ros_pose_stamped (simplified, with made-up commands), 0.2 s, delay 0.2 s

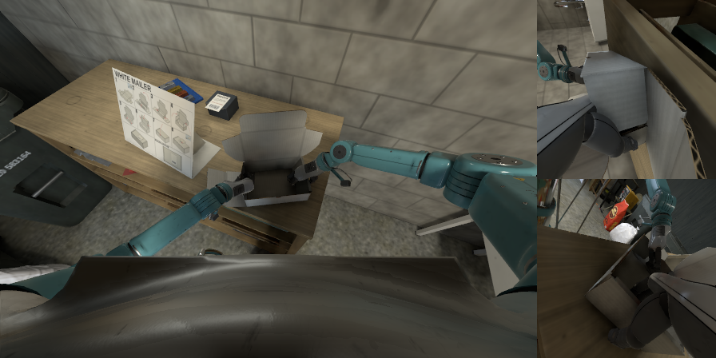R 443 -133 21, 14 -4 -99, -7 100 -5, 46, tips 15 17 124, 21 78 126, 4 77 125. L 460 97 35, 82 10 -56, -12 99 -1, 0, tips 13 -36 125, 23 -47 124, 5 -50 122. Base. Head 0 60. Camera 95 0 640, 51 0 -86, 0 -100 0
right_pose: {position: {x: 0.4433, y: -0.1326, z: 0.0212}, orientation: {x: -0.037, y: 0.997, z: -0.021, w: 0.071}}
right_gripper: {position: 0.0460}
right_thumb: {thumb_x: 0.0154, thumb_y: 0.0166, thumb_z: 0.1244}
right_index: {index_x: 0.0212, index_y: 0.0779, index_z: 0.1256}
right_middle: {middle_x: 0.0044, middle_y: 0.0772, middle_z: 0.1254}
left_pose: {position: {x: 0.4600, y: 0.0969, z: 0.0348}, orientation: {x: -0.053, y: 0.881, z: 0.026, w: 0.469}}
left_gripper: {position: 0.0000}
left_thumb: {thumb_x: 0.0129, thumb_y: -0.0363, thumb_z: 0.1249}
left_index: {index_x: 0.0230, index_y: -0.0468, index_z: 0.1238}
left_middle: {middle_x: 0.0051, middle_y: -0.0496, middle_z: 0.1219}
base: {forward: 0.0000, left: 0.0000, turn_left: 0.000}
head: {pan: 0.002, tilt: 1.040}

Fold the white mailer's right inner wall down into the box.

right_pose: {position: {x: 0.4441, y: -0.1321, z: 0.0204}, orientation: {x: -0.036, y: 0.997, z: -0.022, w: 0.070}}
right_gripper: {position: 0.0397}
right_thumb: {thumb_x: 0.0154, thumb_y: 0.0233, thumb_z: 0.1244}
right_index: {index_x: 0.0206, index_y: 0.0785, index_z: 0.1249}
right_middle: {middle_x: 0.0044, middle_y: 0.0766, middle_z: 0.1254}
left_pose: {position: {x: 0.4606, y: 0.0996, z: 0.0296}, orientation: {x: -0.053, y: 0.881, z: 0.028, w: 0.469}}
left_thumb: {thumb_x: 0.0239, thumb_y: -0.0673, thumb_z: 0.1109}
left_index: {index_x: 0.0190, index_y: -0.0343, index_z: 0.1178}
left_middle: {middle_x: 0.0050, middle_y: -0.0380, middle_z: 0.1149}
base: {forward: -0.0001, left: 0.0000, turn_left: 0.000}
